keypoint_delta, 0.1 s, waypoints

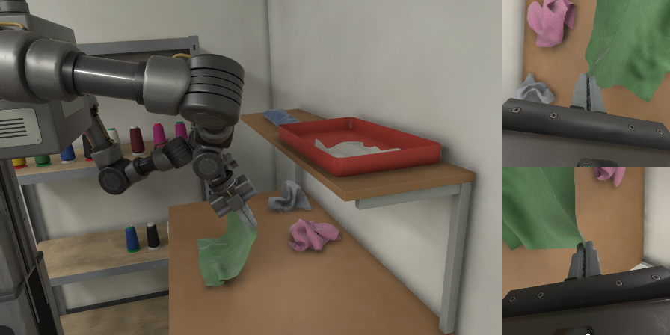R -28 415 850, 44 89 15, 87 -46 16, 2. L -82 421 1090, 46 89 -4, -86 43 -26, 2. Base. Camera 592, -2 30 95, 100 7 0

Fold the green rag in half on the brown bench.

R503479502497502495490507494 L500480500493504497501501499 B500500500
